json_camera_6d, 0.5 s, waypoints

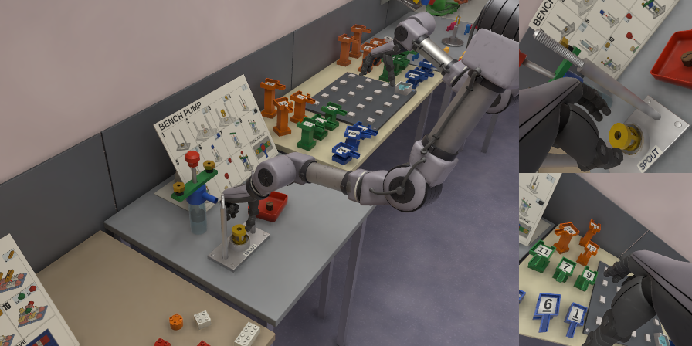R 391 -315 1649, -1 82 58, -68 -43 60, 96, tips 15 -12 123, 26 105 124, 5 106 125, -16 106 122, -40 102 103. L -53 126 1327, -14 88 46, 70 41 -58, 51, tips 15 -14 124, 23 -80 125, 5 -80 126, -11 -41 62, -27 -39 56. Base. Camera 966, 1 -82 -58
{"right": {"position": [0.391, -0.315, 1.649], "rotation": [-0.733, 0.390, -0.557, -0.680, -0.428, 0.595], "gripper": 0.096, "thumb": [0.015, -0.012, 0.123], "index": [0.026, 0.105, 0.124], "middle": [0.005, 0.106, 0.125], "ring": [-0.016, 0.106, 0.122], "little": [-0.040, 0.102, 0.103]}, "left": {"position": [-0.053, 0.126, 1.327], "rotation": [0.699, -0.243, 0.673, 0.702, 0.412, -0.581], "gripper": 0.051, "thumb": [0.015, -0.014, 0.124], "index": [0.023, -0.080, 0.125], "middle": [0.005, -0.080, 0.126], "ring": [-0.011, -0.041, 0.062], "little": [-0.027, -0.039, 0.056]}, "base": [0.000, 0.000, 0.000]}

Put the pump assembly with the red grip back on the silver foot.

{"right": {"position": [0.391, -0.315, 1.649], "rotation": [-0.733, 0.390, -0.557, -0.680, -0.429, 0.595], "gripper": 0.096, "thumb": [0.015, -0.012, 0.123], "index": [0.026, 0.105, 0.124], "middle": [0.005, 0.106, 0.125], "ring": [-0.016, 0.106, 0.122], "little": [-0.040, 0.102, 0.103]}, "left": {"position": [-0.086, -0.017, 1.263], "rotation": [0.706, -0.317, 0.633, 0.703, 0.414, -0.578], "gripper": 0.052, "thumb": [0.015, -0.014, 0.124], "index": [0.023, -0.080, 0.125], "middle": [0.005, -0.080, 0.125], "ring": [-0.011, -0.040, 0.066], "little": [-0.027, -0.038, 0.059]}, "base": [0.000, 0.000, 0.000]}
